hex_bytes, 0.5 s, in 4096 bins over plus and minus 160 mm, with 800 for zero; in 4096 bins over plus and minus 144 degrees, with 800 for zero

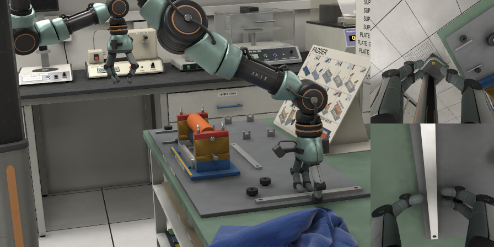R 257 503 1335, 0 100 0, -20 0 98, 29, tips 0 -24 129, 12 22 130, -12 22 130. L -226 315 2034, 0 100 0, 91 0 -42, 32, tips 0 25 146, 12 -24 147, -12 -24 147. Base. Camera 1332, -1 23 97, 100 5 0

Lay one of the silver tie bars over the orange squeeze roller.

7FE801801800800800F728008CE7A08007497B98007437BC800800800800800800BE6800800800800800800800800800800800800
